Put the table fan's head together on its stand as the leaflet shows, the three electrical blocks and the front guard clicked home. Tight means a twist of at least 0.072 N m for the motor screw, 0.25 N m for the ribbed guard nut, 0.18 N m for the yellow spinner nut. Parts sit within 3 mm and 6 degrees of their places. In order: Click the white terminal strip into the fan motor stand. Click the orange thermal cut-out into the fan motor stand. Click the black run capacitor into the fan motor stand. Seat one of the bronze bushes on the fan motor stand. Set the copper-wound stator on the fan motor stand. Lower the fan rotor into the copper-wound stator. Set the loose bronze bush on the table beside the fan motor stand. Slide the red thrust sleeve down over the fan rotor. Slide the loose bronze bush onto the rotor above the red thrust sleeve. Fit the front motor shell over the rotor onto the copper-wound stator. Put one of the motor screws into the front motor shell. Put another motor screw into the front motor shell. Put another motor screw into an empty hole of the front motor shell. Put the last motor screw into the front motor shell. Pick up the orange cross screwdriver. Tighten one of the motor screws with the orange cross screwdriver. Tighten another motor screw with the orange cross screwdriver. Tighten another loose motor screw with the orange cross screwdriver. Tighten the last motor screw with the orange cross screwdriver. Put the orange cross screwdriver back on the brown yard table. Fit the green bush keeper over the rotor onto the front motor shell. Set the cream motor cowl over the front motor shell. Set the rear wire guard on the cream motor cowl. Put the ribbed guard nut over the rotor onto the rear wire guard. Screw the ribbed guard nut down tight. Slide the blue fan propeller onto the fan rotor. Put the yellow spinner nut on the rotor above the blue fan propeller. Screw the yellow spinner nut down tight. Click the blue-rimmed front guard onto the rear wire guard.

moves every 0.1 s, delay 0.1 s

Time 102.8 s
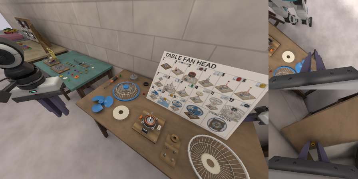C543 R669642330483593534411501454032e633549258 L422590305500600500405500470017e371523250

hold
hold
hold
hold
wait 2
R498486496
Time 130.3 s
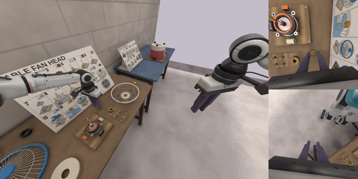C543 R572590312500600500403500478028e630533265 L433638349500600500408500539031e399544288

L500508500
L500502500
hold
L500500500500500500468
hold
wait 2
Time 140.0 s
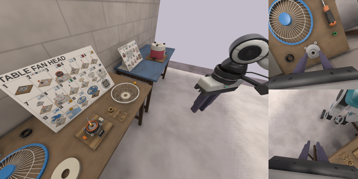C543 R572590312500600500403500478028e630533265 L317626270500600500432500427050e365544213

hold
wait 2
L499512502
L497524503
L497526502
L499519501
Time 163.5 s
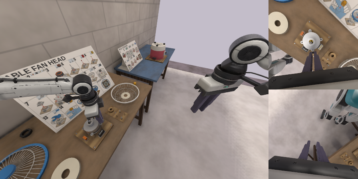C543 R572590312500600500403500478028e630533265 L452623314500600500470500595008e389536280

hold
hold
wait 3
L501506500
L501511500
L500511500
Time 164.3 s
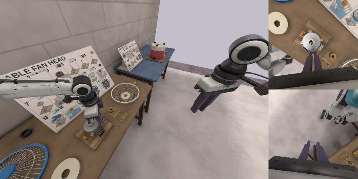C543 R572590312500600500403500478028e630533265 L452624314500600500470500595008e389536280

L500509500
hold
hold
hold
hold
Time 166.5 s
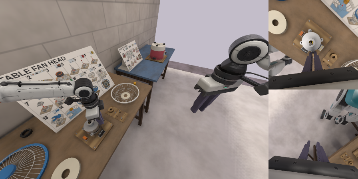C543 R572590312500600500403500478028e630533265 L452627315500600500470500595008e389537280

hold
L500502499
hold
L500502500
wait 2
L499502501
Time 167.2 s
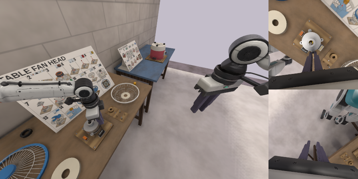C543 R572590312500600500403500478028e630533265 L452627315500600500470500595008e389537281

hold
L499502500
hold
L499503499
hold
hold
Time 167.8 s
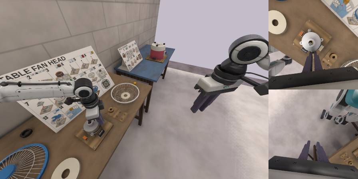C543 R572590312500600500403500478028e630533265 L452627315500600500470500595008e389537280

L499502499
L499502498
L500502498
hold
L501502499
L501502500
hold
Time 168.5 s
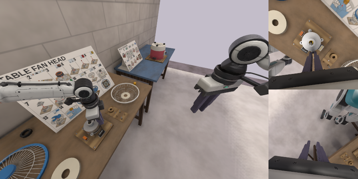C543 R572590312500600500403500478028e630533265 L452627314500600500470500595008e389537280

L500502501
hold
L499502501
L498502501
hold
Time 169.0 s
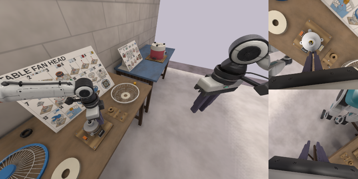C543 R572590312500600500403500478028e630533265 L452627315500600500470500595008e389538280

L498502499
hold
L499502499
L500503499
hold
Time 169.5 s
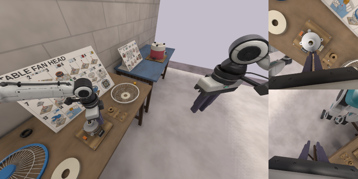C543 R572590312500600500403500478028e630533265 L452627315500600500470500595008e389538280

hold
L500500499
L500498499
hold
hold
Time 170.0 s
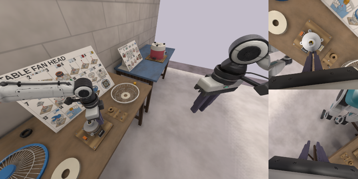C543 R572590312500600500403500478028e630533265 L452626314500600500470500595008e389537280

L500501499
L500502499
L500503500
L500503500
hold
hold
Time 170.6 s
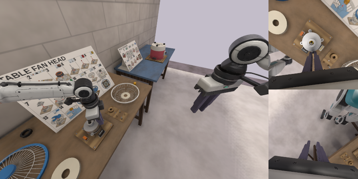C543 R572590312500600500403500478028e630533266 L452627314500600500470500595008e389538280

L500501500
L500498500
L500498501
hold
L501501501
L501502501
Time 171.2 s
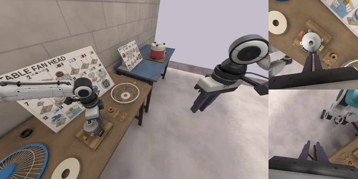C543 R572590312500600500403500478028e630533265 L452626314500600500470500595008e389537280

L500503500
L499503500
hold
L499503500
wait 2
L499500500
L499498500
hold
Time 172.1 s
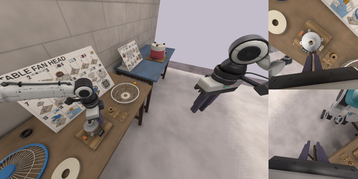C543 R572590312500600500403500478028e630533265 L452627315500600500470500595008e389538280

hold
L499501500
L499502500
L500503500
L500503500
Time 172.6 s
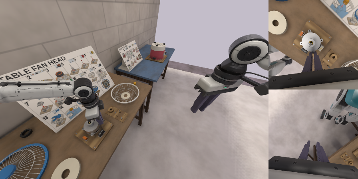C543 R572590312500600500403500478028e630533265 L452627314500600500470500595008e389538280

hold
L500501500
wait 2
L500501500
L500503500
hold
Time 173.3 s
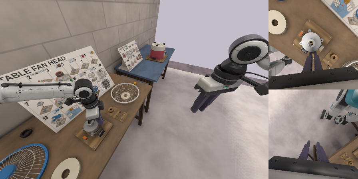C543 R572590312500600500403500478028e630533265 L452628314500600500470500595008e389539280

hold
hold
L500503500
L500506500
L500505500
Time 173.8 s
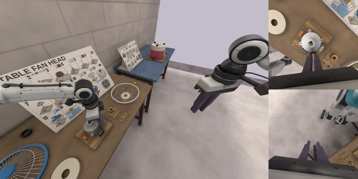C543 R572590312500600500403500478028e630533265 L452629314500600500470500595008e389539280

hold
hold
L500500501501500500510
L500500501501500500509
hold
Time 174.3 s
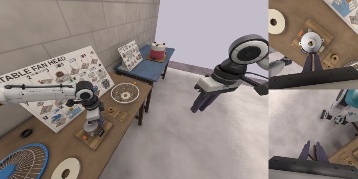C543 R572590312500600500403500478028e630533265 L452630314500600500470500595008e389540280

hold
hold
hold
hold
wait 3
Re500501500 L500487500500498500500e500490500
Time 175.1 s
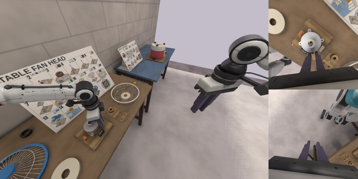C543 R572590312500600500403500478028e630533265 L452630315500600500470500595017e389539280

L501475501500494500500
L507475504500484500500
L514483507499474500505
L520492512499467500500
L524498516500464500500e524498518
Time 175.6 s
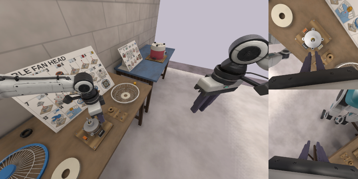C543 R572590312500600500403500478028e630533265 L455620316500600500449500586017e391535282

L525503516500463500500e526500518
L525505516500463500500e525502516
L525507515500463500500
L525508516501462500500
L524511515501462500500
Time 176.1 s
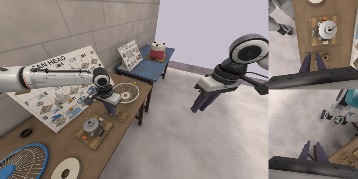C543 R572590312500600500403500478028e630533265 L468621325499600500406500533022e404535291

L521515513500464499500
L515518509500469499500e517509507
L508519505501476500500
L503511502501487500500
L501504501
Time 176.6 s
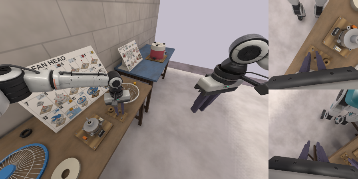C543 R572590312500600500403500478028e630533265 L478630331499600500404499473022e415540296

hold
hold
hold
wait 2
L500510500
L499520500
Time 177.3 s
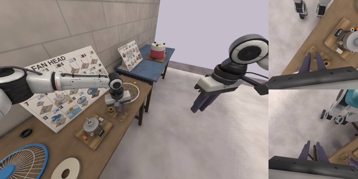C543 R572590312500600500403500478028e630533265 L478631331500600500405500470022e416542296

L500521499
L500515500
L500508500
hold
hold
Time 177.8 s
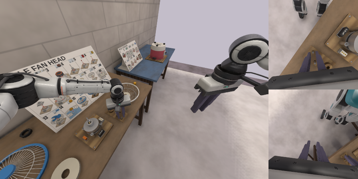C543 R572590312500600500403500478028e630533265 L478639331500600500405500470022e417546296

L500500500500500500478
hold
hold
hold
hold
hold
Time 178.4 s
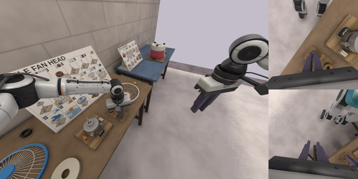C543 R572590312500600500403500478028e630533265 L478639331500600500405500470008e417546296

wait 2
L497487500
L493475499
L482472497e481481494
L470476495e472482489
L459479493e463485482
